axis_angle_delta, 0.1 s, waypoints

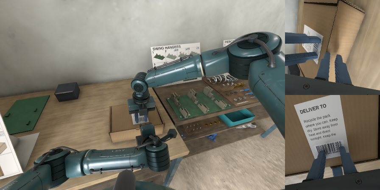R 473 -47 95, 1 0 -100, 8 -100 0, 31. L 416 -52 79, 78 8 -61, -61 -7 -79, 12. Base. Camera 113 -10 539, 77 -9 -63, -12 -99 0

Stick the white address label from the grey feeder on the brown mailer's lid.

right position: -0.1 0.0 -0.3; rotation: 0.00 1.00 -0.04 0.7
left position: 0.3 0.1 -0.3; rotation: 0.67 0.62 0.41 0.4; gripper: 1.2
base: 0.0 0.0 0.0
